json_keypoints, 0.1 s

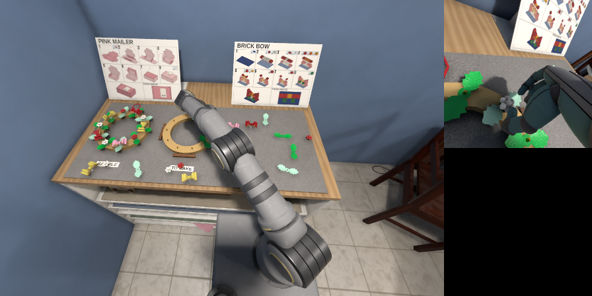R 602 264 909, 13 10 -99, 59 -81 0, 15, tips 14 20 90, 14 58 91, 5 37 62. Base. Camera 13 164 1502, 58 3 -81, 6 -100 0
{"arm": {"points": [586.5, 252.4, 1027.8, 592.1, 278.5, 909.5, 612.7, 250.3, 909.4], "thumb": [13.7, 20.0, 90.2], "index": [14.1, 58.4, 91.2], "middle": [5.3, 36.7, 62.2]}, "base": [0.0, 0.0, 0.000]}

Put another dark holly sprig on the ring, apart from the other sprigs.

{"arm": {"points": [539.2, 225.7, 1034.9, 540.8, 247.8, 915.9, 560.9, 223.7, 915.9], "thumb": [14.7, 22.1, 90.2], "index": [14.1, 56.3, 91.1], "middle": [5.3, 36.6, 62.5]}, "base": [0.0, 0.1, 0.000]}
